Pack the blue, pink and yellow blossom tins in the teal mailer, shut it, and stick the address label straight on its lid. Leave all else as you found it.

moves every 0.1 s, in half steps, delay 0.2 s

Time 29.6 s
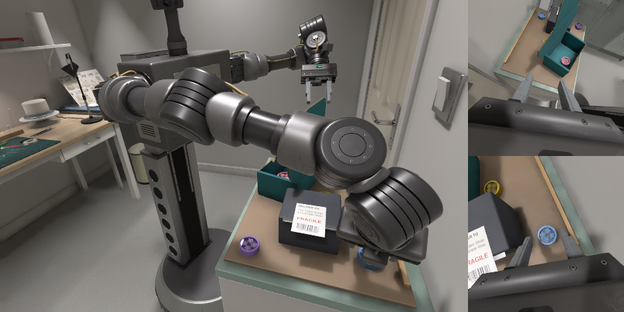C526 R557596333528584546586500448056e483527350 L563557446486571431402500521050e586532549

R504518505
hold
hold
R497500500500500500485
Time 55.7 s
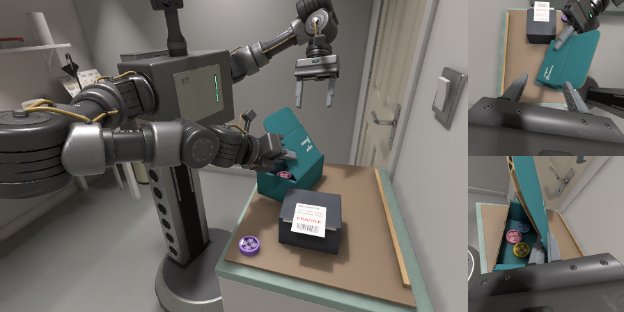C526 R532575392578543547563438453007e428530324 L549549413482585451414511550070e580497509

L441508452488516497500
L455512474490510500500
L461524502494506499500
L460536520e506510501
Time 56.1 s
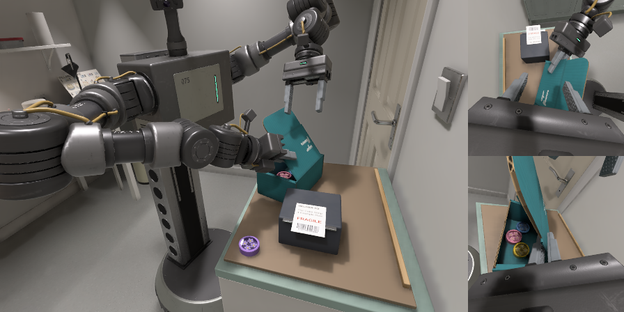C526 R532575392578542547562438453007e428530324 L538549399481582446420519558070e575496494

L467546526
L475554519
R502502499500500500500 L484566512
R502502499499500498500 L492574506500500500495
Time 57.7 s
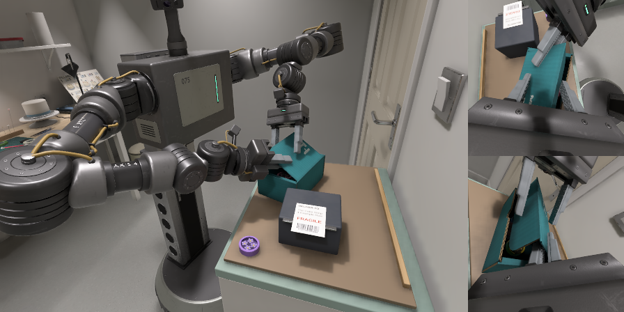C526 R530579393588529539542415469007e423545324 L529578403486579441424529557058e580514489

Re487548510
Re487548510
Re489552511
Re491554514
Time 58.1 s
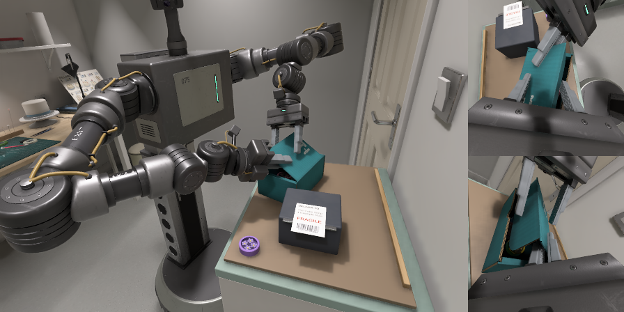C526 R530579393588529539542415469007e420554325 L529578403486579440424530557058e580514489

Re495550516
Re496550518 L502500499
R497504502498498497500e492556519 L500504500499500498508
R496508505491498489500e490584536 L495510504496500495500
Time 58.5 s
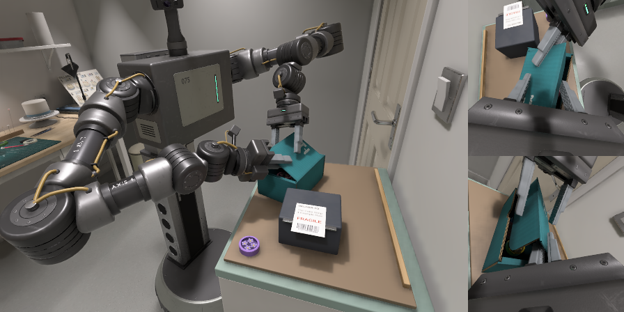C526 R530579393587529539542415469007e419564328 L529578403486579440424530557058e580514489

R496510505492498486500e484592542 L494510505
Re490560530
R497504502
R498504501501500502500 L500500500
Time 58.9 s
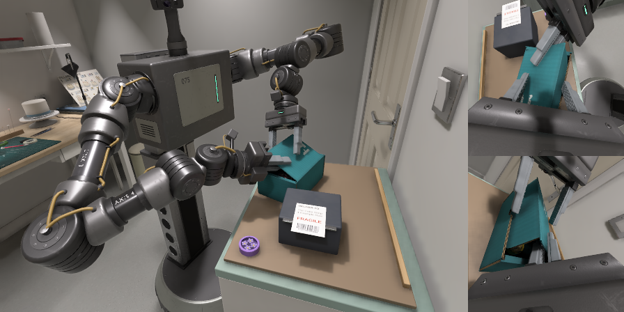C526 R529580394589525538536411473007e417579333 L528580404487579439424532557067e580515489

hold
hold
hold
R502496499501498502512
R503488498
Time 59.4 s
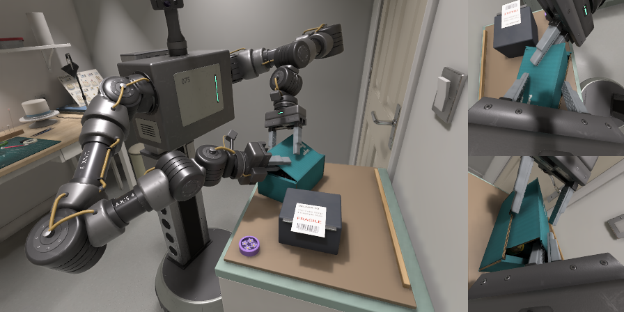C526 R529580394589525538536411473007e416581335 L528580404488578439424532557066e580515488

R492482493
R477484487
R466488478
R463492471 L498500501499500498493
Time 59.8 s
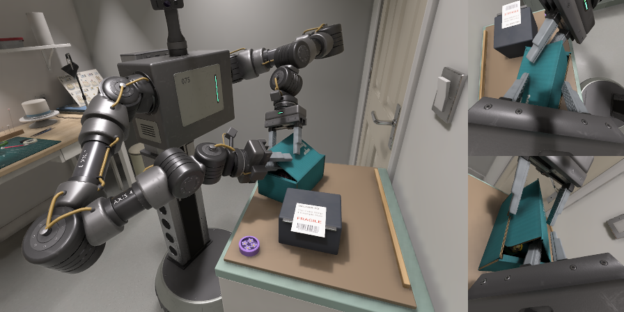C526 R528578393589525538537411473019e417579334 L528580404487578439424532557067e580515488

R463494465 L500502503498506497500
R468496462 L496502505498510497490
R474500467 L496504505504510502500
R481500475 L495506506509504508510
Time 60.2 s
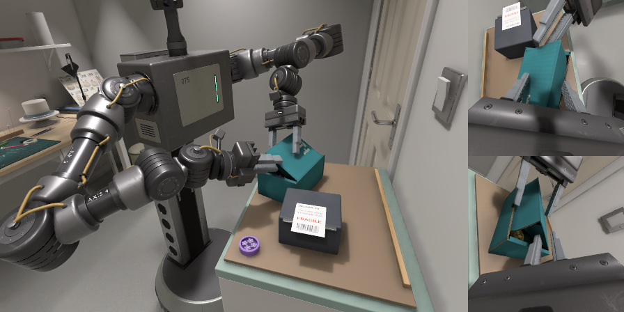C526 R521576386589525538537411473019e406574332 L528580404487578438426534558058e580515489

R488502484 L495508506513500513500
L492512509511500511512
L492512506501500502500
L494518505493500490497
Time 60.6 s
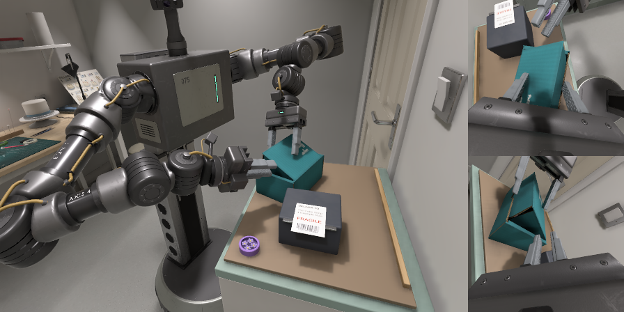C526 R517577382589525539537411473019e399571332 L527580405481580443426527562070e581516490

L495520504491500489500
L497518502494500492495e501510494
L498518501500502500500e502510499
L500522500505502504500e502510499
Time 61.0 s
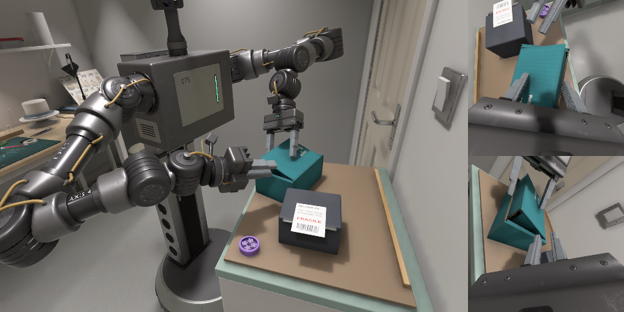C526 R518577382589525538537411473019e399571332 L526583406485578439427533560065e581518489

L500524500508500507500
L502526499510500507500
L502528499509500506500
L502526499510500503500
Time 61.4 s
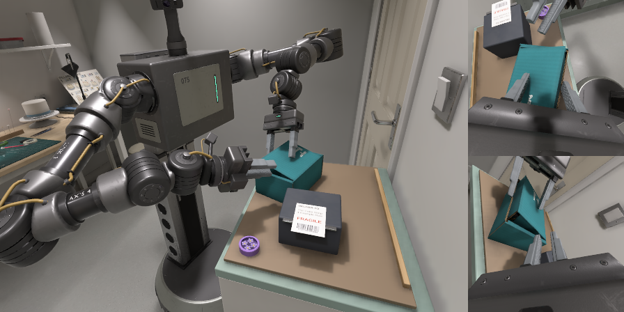C526 R517577382589525538537411473019e399571332 L526583406482578440426530561064e582518490

L503526498
hold
hold
L503524498502500496500
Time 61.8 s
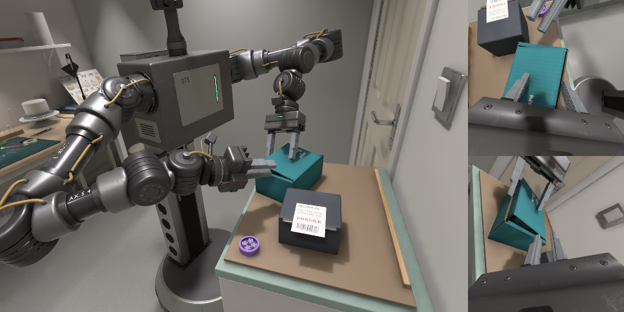C526 R517576382589525538537411473019e399571332 L526584406479579443426524562064e582519490

hold
R505502494
hold
hold
hold
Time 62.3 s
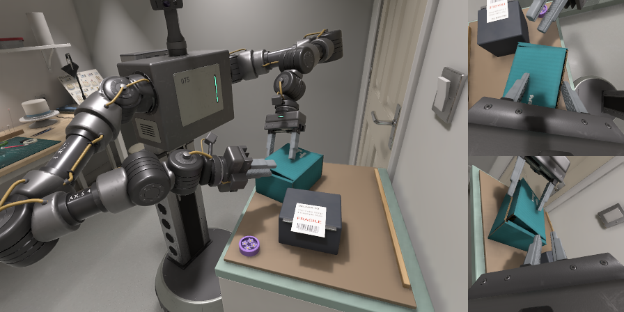C526 R517576382589525538537411473019e399571332 L526584406478579443426524562064e582519491

L503510498
L503496498
L503484498
L502472499
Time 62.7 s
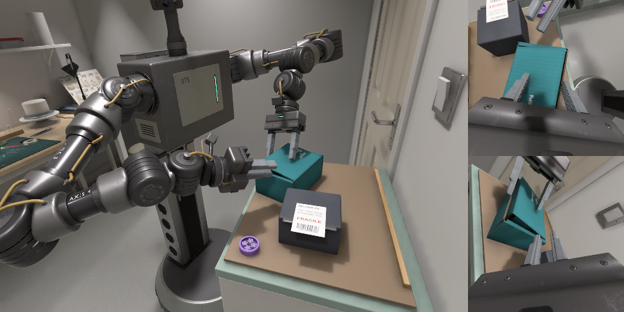C526 R518577381589525538537411473019e399571332 L526584406479580444426524562065e582519491

L498478501
hold
hold
hold
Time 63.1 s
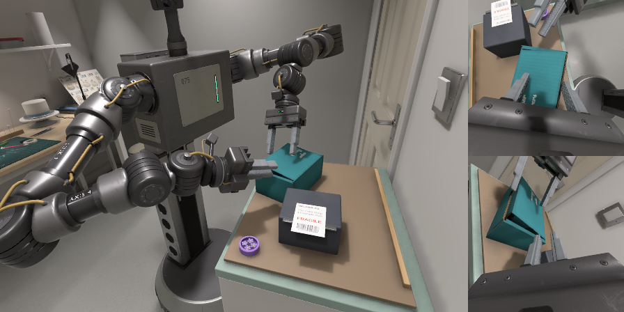C526 R518577381589525538537411473019e399571332 L526580406480580444426525562065e581515490

hold
R505496494502502506500 L492492509504500502500
R513490487504504515500 L481482517508500507461
R525484481505506526500 L465476530514502512500
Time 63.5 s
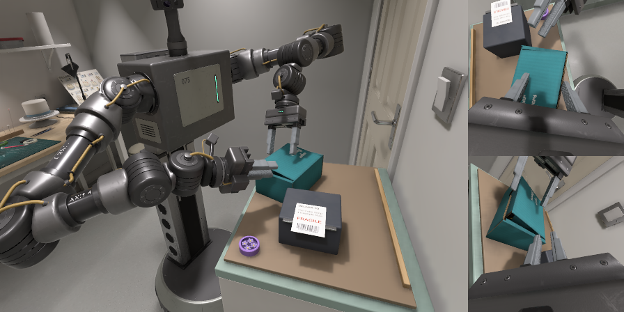C526 R518577381589525538537411473019e399571332 L526580406480580444426525562065e581515490

R531482478508508534500 L455482540518502517460
R537480479509510538500 L459506542517502519460
R539486485510510540497 L472532532515502519468
R541490491512510539500 L488542517509502516500
